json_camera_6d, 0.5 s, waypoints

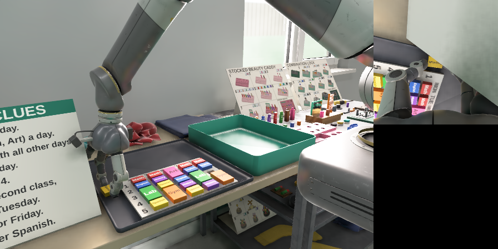R -211 162 704, -9 97 23, -68 -23 70, 35, tips 0 -31 176, 30 124 157, 0 27 179, -30 124 157. Base. Camera 387, -3 -96 -29
{"arm": {"position": [-0.211, 0.162, 0.704], "rotation": [-0.730, 0.098, -0.677, -0.678, -0.229, 0.698], "gripper": 0.035, "thumb": [0.000, -0.031, 0.176], "index": [0.030, 0.124, 0.157], "middle": [0.000, 0.027, 0.179], "ring": [-0.030, 0.124, 0.157]}, "base": [0.000, 0.000, 0.000]}

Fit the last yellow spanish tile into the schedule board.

{"arm": {"position": [-0.210, 0.139, 0.697], "rotation": [-0.723, 0.101, -0.683, -0.684, -0.234, 0.690], "gripper": 0.020, "thumb": [0.000, -0.026, 0.175], "index": [0.030, 0.116, 0.164], "middle": [0.000, 0.023, 0.177], "ring": [-0.030, 0.112, 0.168]}, "base": [0.000, 0.000, 0.000]}
